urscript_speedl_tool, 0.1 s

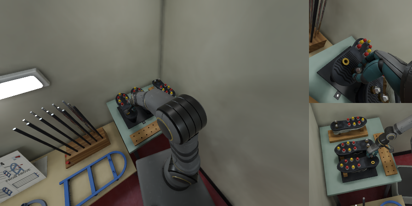R -146 552 434, 1 100 0, -57 1 82, 12, tips 12 22 104, 13 57 105, 6 36 62. Base. Camera 1490, 0 75 66, 100 0 0

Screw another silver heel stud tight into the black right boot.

speedl(in_tool([0.000, 0.000, 0.000, -0.04, -0.06, -1.58]), a=5)
rq_move(216)
set_thumb([0.000, 0.000, 0.000])
set_index([0.000, 0.000, 0.000])
set_middle([0.000, 0.000, 0.000])
set_base([0.000, 0.000, 0.00])
